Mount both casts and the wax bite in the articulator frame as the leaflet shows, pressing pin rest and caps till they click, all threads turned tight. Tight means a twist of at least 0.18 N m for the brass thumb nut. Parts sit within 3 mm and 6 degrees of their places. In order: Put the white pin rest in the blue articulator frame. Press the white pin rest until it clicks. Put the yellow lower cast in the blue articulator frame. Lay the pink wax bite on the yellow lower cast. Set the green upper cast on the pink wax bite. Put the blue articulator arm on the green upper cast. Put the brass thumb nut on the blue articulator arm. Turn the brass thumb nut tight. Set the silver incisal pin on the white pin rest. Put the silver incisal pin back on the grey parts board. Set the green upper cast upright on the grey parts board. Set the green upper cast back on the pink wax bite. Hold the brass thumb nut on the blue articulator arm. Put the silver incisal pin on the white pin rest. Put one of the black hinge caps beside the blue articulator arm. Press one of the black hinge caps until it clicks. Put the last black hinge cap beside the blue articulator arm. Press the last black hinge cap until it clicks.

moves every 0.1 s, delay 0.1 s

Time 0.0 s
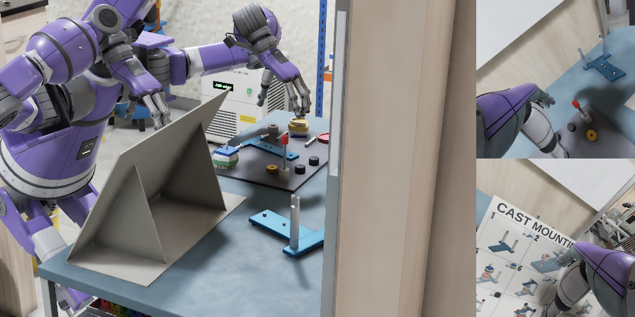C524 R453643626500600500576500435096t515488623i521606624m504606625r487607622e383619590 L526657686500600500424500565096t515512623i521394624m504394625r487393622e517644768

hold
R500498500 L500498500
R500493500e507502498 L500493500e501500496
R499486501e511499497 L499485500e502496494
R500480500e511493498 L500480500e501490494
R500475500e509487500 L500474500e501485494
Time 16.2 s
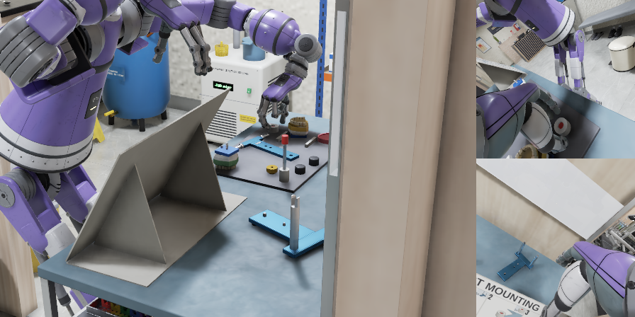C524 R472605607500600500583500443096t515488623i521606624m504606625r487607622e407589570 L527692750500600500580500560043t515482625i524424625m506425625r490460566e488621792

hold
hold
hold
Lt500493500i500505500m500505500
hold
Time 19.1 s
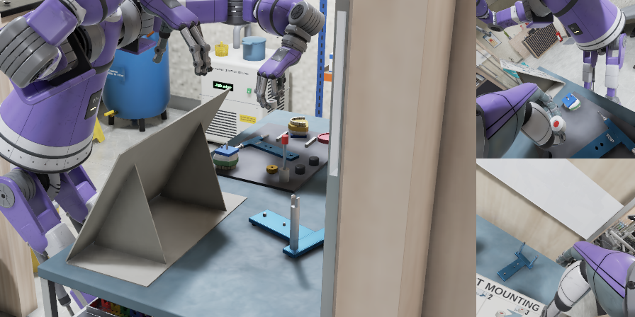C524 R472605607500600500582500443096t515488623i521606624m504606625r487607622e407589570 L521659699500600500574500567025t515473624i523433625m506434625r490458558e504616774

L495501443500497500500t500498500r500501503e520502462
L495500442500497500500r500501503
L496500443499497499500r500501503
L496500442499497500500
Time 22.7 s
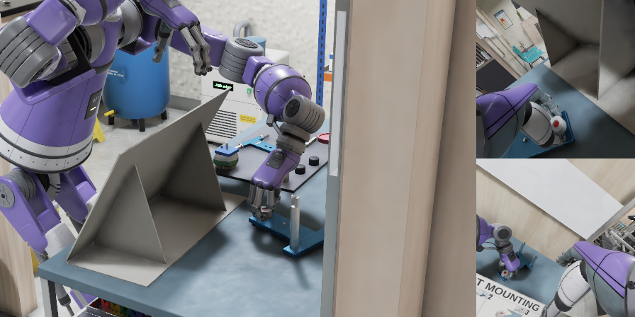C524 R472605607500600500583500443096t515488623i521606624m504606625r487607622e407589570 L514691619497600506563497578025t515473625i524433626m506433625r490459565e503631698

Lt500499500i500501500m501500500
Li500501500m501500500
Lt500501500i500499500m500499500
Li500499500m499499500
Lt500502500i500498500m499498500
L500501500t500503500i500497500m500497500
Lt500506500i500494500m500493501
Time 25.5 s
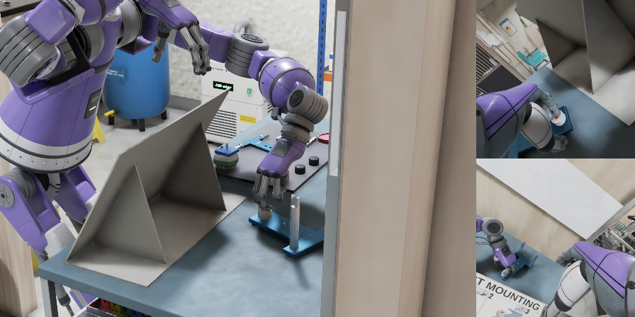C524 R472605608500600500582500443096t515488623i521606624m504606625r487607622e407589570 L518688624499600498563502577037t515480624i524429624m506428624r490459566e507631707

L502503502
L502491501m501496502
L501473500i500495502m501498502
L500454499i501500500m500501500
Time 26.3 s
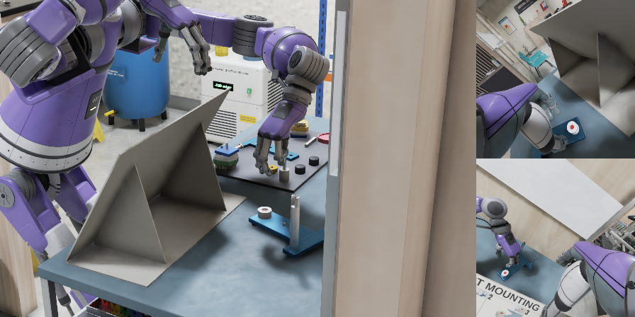C524 R472605607500600500583500443096t515488623i521606624m504606625r487607622e407589570 L519661624501600500563500578039t515480624i524426625m507426626r490459566e511616709

L501443510500497501500e504471510
L502449519500494501500e506474520
L505459532500489500500
L506468543500485500500
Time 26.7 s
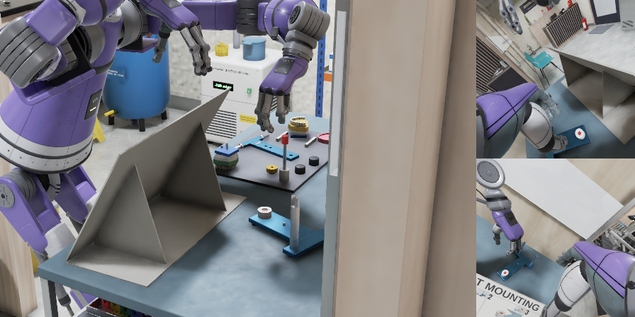C524 R472605607500600500583500444096t515488623i521606624m504606625r487607622e407589570 L520640631500600500556500583039t515480624i524427625m507426626r490459566e513605718

L507482552500482500500
L508492555500481501500e500496564
L508498558500480501500e494498568
L507499557500481501500e489498563
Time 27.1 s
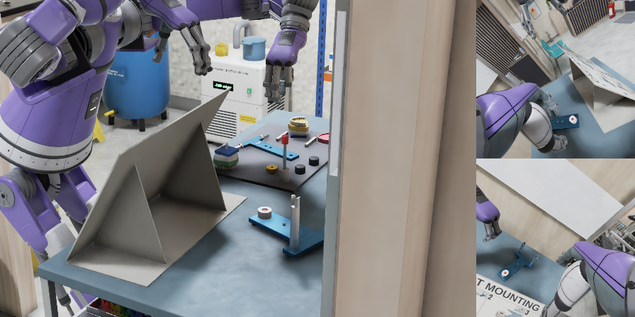C524 R472605607500600500583500444096t515488623i521606624m504606625r487607622e407589570 L523635653500600500532500595039t515480624i524427625m507426626r490459566e514603744

L507500557501481500500e484501561
L508501558501481501500e480502558
L508500557500481501500e476500554
L508500556500481501500
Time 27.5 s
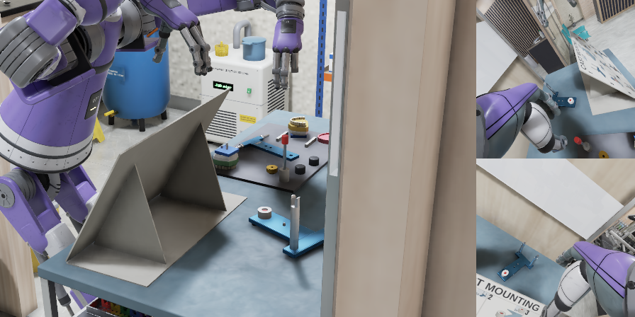C524 R472605607500600500583500444096t515488623i521606624m504606625r487607622e407589570 L527635677500600500505500600039t515480624i524427625m507426626r490459566e507603769

L508499557501481500500
L508501558501480500500
L508500557501481500500
L507500554500482500500
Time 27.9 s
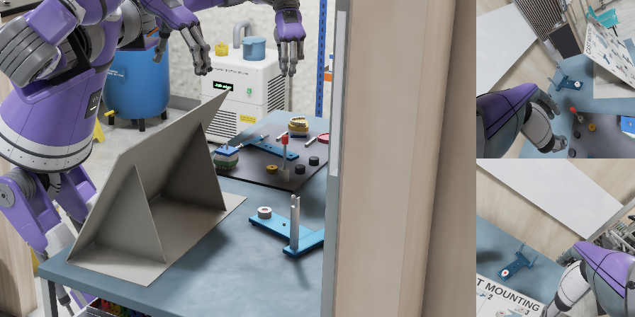C524 R472605607500600500583500444096t515488623i521606624m504606625r487607622e406589570 L530634700500600500477500597039t515480624i524427625m507426626r490459566e494605787

L506500544500485500500
L504500531500489500500
L502501517501494501500
L501501506
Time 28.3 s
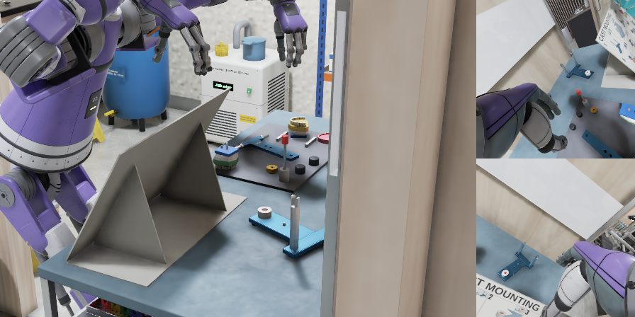C524 R472605607500600500583500443096t515488623i521606624m504606625r487607622e407589570 L532635714500600500462501592039t515480624i524427625m507426626r490459566e485606796

hold
hold
hold
Rr500499500
Ri501500500m501500500r500480501
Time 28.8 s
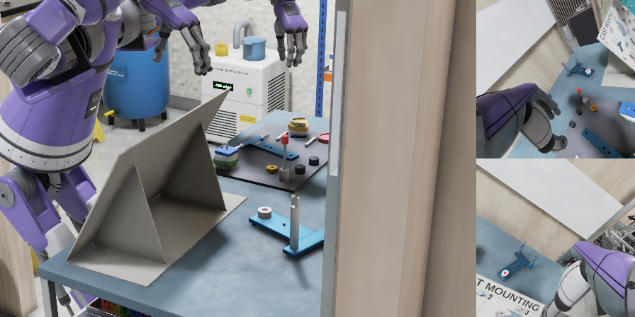C524 R472605607500600500582500443096t515488623i521606624m504606625r487607622e407589570 L532635714500600500462500592039t515480624i524427625m507426626r490459566e485606796

Ri502500500m502500500r501448487
Rr502437457
Ri502500500r502457447
Rr502485460
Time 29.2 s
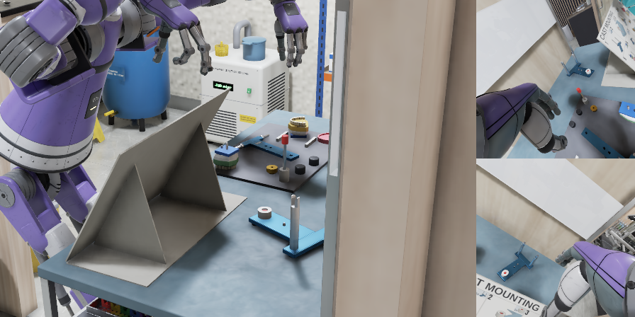C524 R472605607500600500582500443096t515488623i523605624m506606625r489541584e407589570 L532635714500600500462500592039t515480624i524427625m507426626r490459566e485606796

Rr501498486
Rr500500494
R500499500r500500497 L500499500
R499493500e510505499 L500492500500500499500e501501499
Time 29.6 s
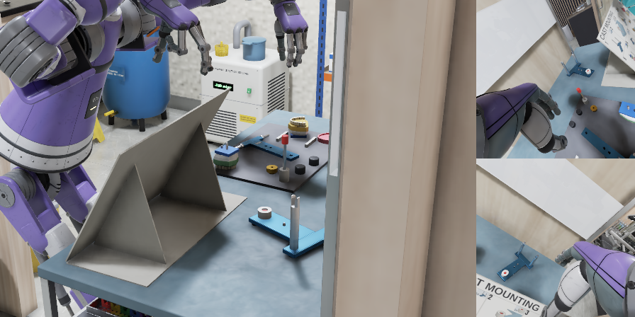C524 R472605607500600500582500443096t515488623i524605624m506606625r490540567e407589570 L532635714500600500462500592039t515480624i524427625m507426626r490459566e485606796

R498484501500500499500e518505500 L500483500e502500498
R499478501e519500501 L500477500e503499496
R500480500e508490502 L500480500e503498494
R502488499e502489502 L500488500e503504493
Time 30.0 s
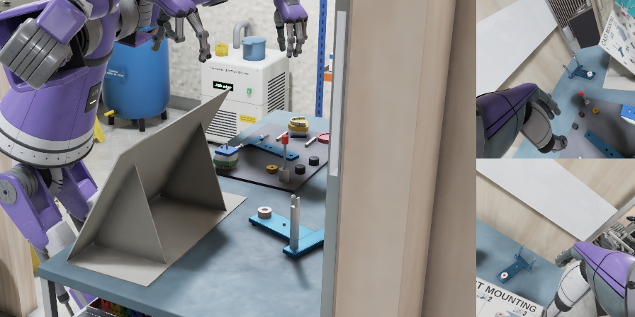C524 R472597608501600500583499443096t515488623i524605624m506606625r490540566e412588570 L532626714501600500462500592039t515480624i524427625m507426626r490459566e486606794

R502498499500500501500 L501498500500500501500e504511493
Le503512496
L500502500
hold
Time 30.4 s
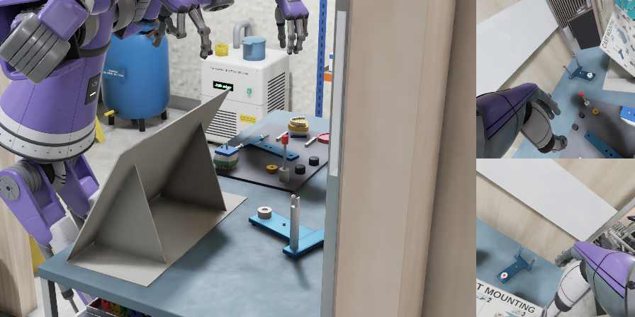C524 R472597607500600500583500444096t515488623i524605624m506606625r490540566e412587570 L533626714500600500462500592039t515480624i524427625m507426626r490459566e487609792

hold
B499501501
B499505502
B499511503
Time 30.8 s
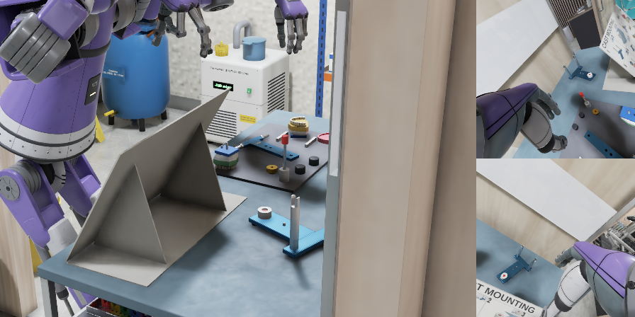C524 R473596608500600501583500444096t515488623i524605624m506606625r490540566e412587571 L532626715500600500461500592039t515480624i524427625m507426626r490459566e487609793

B499517504
B499523506
B499528508
B498533509
